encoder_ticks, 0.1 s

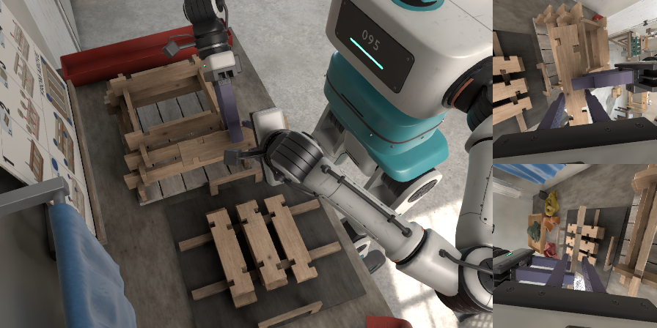R joints 116 50 -113 118 -57 38 63, 430 -34 1047, 13 69 -71, -13 -70 -70, 34. L joints 81 40 -72 108 112 -66 -126, 399 -14 1045, -13 -70 -70, -13 -69 71, 49. Torso joints 366. Base. Camera 658 411 1709, -27 -47 -84, -87 49 1
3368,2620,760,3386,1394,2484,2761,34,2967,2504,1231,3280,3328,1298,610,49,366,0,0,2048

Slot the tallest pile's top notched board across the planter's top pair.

3365,2615,755,3389,1384,2471,2770,0,2967,2505,1231,3280,3328,1298,610,39,367,0,0,2048
